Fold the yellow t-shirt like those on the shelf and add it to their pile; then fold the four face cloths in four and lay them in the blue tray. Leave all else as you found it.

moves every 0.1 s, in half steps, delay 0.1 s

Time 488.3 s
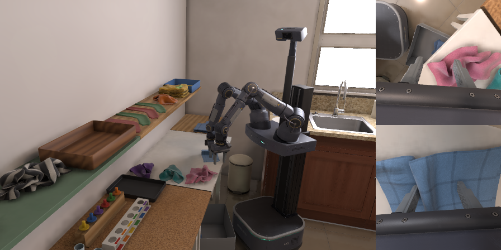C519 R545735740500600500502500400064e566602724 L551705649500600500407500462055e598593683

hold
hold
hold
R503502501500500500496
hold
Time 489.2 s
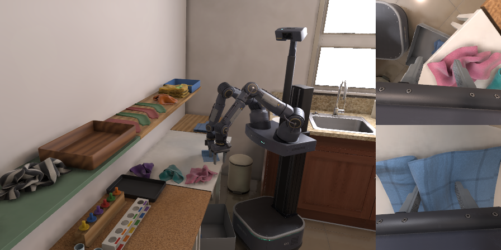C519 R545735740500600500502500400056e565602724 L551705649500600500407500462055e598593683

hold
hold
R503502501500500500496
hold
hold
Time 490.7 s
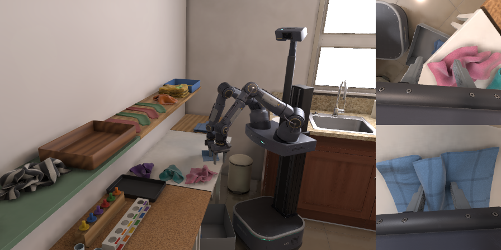C519 R545735740500600500502500400044e566603724 L551705649500600500407500462055e598593683

hold
hold
hold
R503502501500500500495
hold
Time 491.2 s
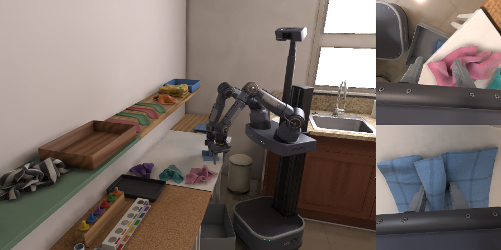C519 R545735740500600500502500400035e565602724 L551705649500600500407500462055e598593683

hold
hold
R503502501500500500496
hold
hold
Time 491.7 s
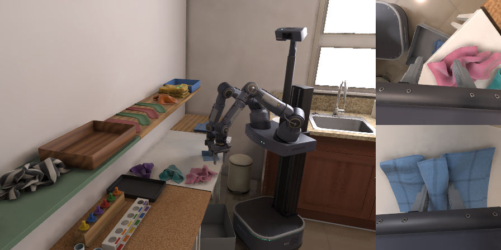C519 R545735740500600500502500400032e565602724 L551705649500600500407500462055e598593683

hold
R502502499500500500495
hold
hold
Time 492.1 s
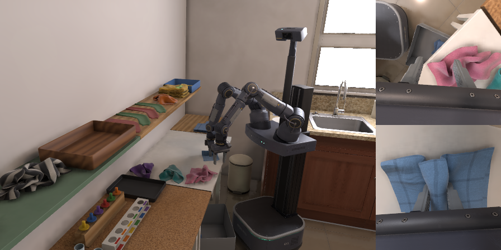C519 R545735740500600500502500400027e565602724 L551705649500600500407500462055e598593683

R503502501
R503502501500500500496
hold
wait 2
R503502501500500500495
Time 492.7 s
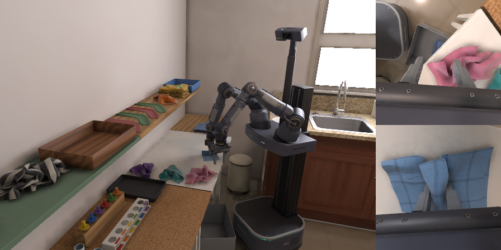C519 R545735740500600500502500400024e565602724 L551705649500600500407500462055e598593683

hold
hold
hold
R503502501500500500495
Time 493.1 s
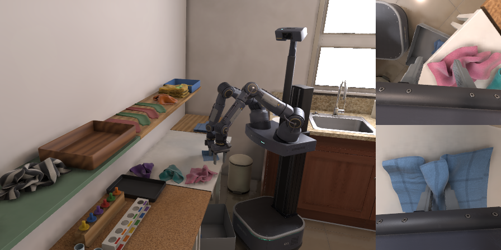C519 R545735740500600500502500400020e565602724 L551705649500600500407500462055e598593683

hold
hold
hold
R504502498500500500496
hold
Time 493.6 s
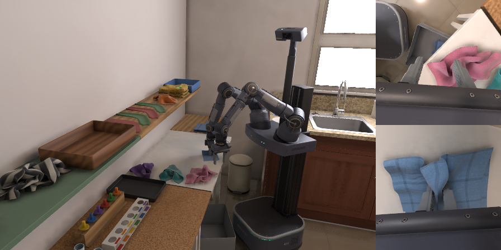C519 R544735741500600500502500400012e565602724 L551705649500600500407500462055e598593683

hold
R503502501
R503502501500500500494
R503502501500500500494
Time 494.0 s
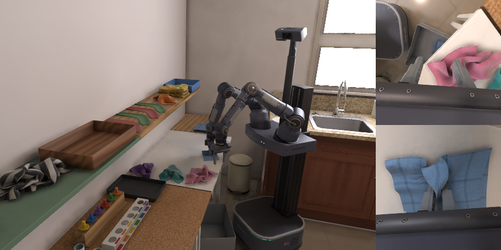C519 R545735740500600500502500400005e565602724 L551705649500600500407500462055e598593683

hold
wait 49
R503488501
R503474501
R502464499
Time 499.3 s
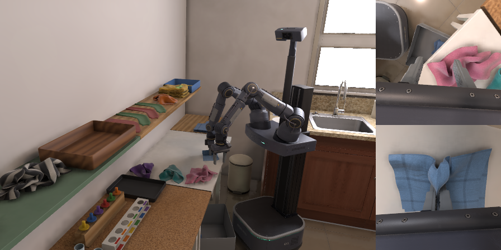C519 R545733741500600500502500400005e567601724 L551706649500600500407500462055e598593683

R502460499
R501450502500498500500
R502440504500496500500
R500436504500494500500
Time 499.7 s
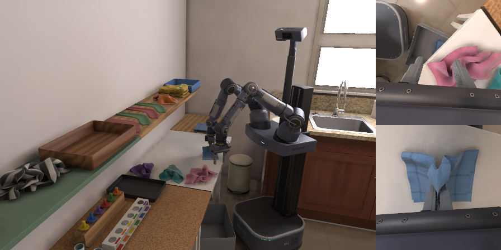C519 R544722741500600500504500400005e572593723 L551705649500600500407500462055e598593683

R500434504
R498432505500496500500
R499432509500494500500
R498428527504486505500
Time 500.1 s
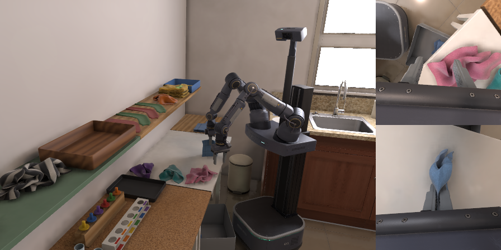C519 R544708743499600500508500400005e579583723 L551705649500600500407500462055e598593683

R496422547508478508500e542448517
R497418560509474511500e545446524
R495416561507474512500e546446532
R495416561507474512500
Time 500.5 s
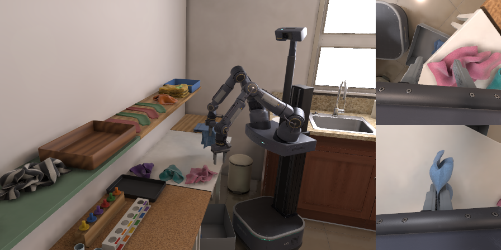C519 R543693753492600504524506403005e589571729 L551705649500600500407500462055e598593683

R495418559509474511500
R495416561509474511500
R495416559509476511500
R495414561509474511500
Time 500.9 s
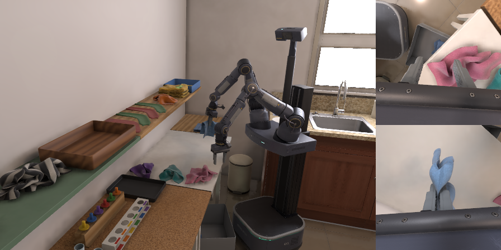C519 R541674767482598508542515410005e600561739 L551705649500600500407500462055e598593683

R497416558509474511500e559466540
R495414561510474513500
R495414559510474513500
R495416559509474511500
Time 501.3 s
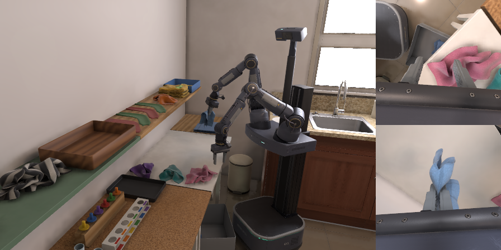C519 R540657779472596509556524421005e613554748 L551705649500600500407500462055e598594683

R495414561509474511500
R498416562512478512500e550488526
R499416564514480513500
R500414565517482514500
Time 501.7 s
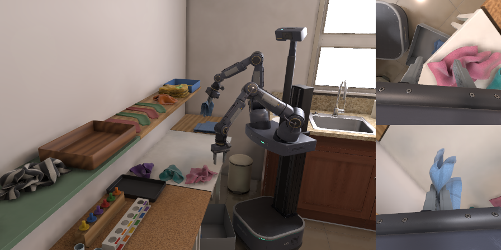C519 R539642790463592511565534432005e625551756 L551705649500600500407500462055e598594683

R500414567519482514500
R501412569519482514500
R499412568516482513500
R500414565516482513500
